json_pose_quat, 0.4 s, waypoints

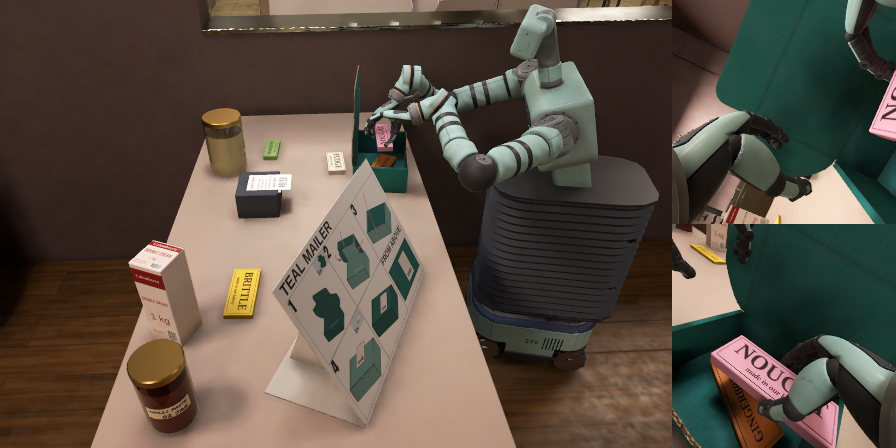R 612 77 119, -10 30 -95, 95 32 0, 45, tips 13 10 104, 18 68 106, 4 68 105. L 611 227 185, 48 26 -83, -87 10 -47, 52, tips 12 -7 105, 18 -72 105, 3 -73 106. Base. Camera 456 1556 851, 17 -79 -59, -98 -20 -1
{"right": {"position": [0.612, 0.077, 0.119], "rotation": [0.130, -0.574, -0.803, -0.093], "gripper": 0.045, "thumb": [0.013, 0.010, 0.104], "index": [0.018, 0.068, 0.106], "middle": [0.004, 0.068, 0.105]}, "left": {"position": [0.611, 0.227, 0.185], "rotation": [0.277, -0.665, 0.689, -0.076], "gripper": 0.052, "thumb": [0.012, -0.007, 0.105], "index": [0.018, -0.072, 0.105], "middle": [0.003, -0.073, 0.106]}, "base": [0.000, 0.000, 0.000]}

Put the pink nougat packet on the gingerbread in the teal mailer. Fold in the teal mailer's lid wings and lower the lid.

{"right": {"position": [0.614, 0.105, 0.058], "rotation": [0.128, -0.570, -0.806, -0.095], "gripper": 0.030, "thumb": [0.014, 0.023, 0.103], "index": [0.018, 0.056, 0.103], "middle": [0.003, 0.067, 0.104]}, "left": {"position": [0.619, 0.280, 0.215], "rotation": [0.280, -0.678, 0.642, -0.223], "gripper": 0.054, "thumb": [0.012, -0.006, 0.105], "index": [0.018, -0.073, 0.105], "middle": [0.003, -0.072, 0.105]}}
